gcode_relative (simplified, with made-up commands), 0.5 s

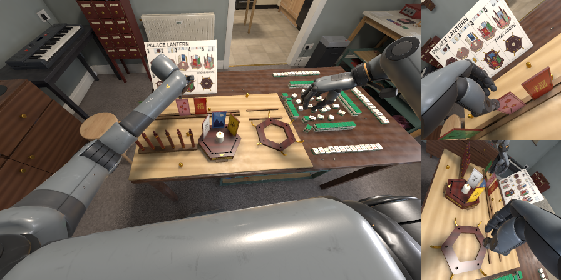R 452 -443 267, 1 0 -100, 57 82 1, 11, tips 17 33 123, 25 60 125, 6 60 124, -13 40 67. L 705 55 177, 1 0 -100, -100 7 -1, 17, tips 16 -30 124, 25 -64 125, 6 -63 124, -13 -40 66. Base. Head -8 58. Camera 119 -10 647, 53 -8 -84, -14 -99 0

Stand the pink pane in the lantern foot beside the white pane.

T1 G91 G1 X0.0 Y0.0 Z0.0 A0.0 B0.0 C0.0 S10.3
T2 G91 G1 X0.6 Y-1.8 Z-39.8 A0.0 B0.0 C0.0 S15.3
T2 M100 (thumb) 0.4 -2.0 0.0
T2 M100 (index) 0.1 2.0 -0.5
T2 M100 (middle) 0.0 1.5 0.0
